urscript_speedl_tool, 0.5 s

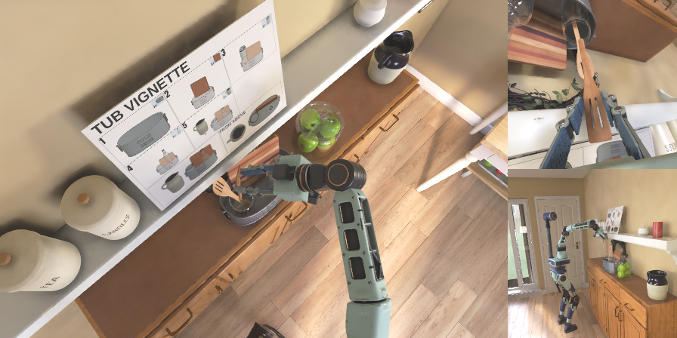R -21 783 273, -75 64 19, -21 3 -98, 37. Base. Camera 1154, 0 93 36, 100 0 0

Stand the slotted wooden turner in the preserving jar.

speedl(in_tool([0.107, 0.022, 0.089, -0.04, 0.01, 0.03]), a=5)
rq_move(204)
set_base([0.000, 0.000, 0.000])
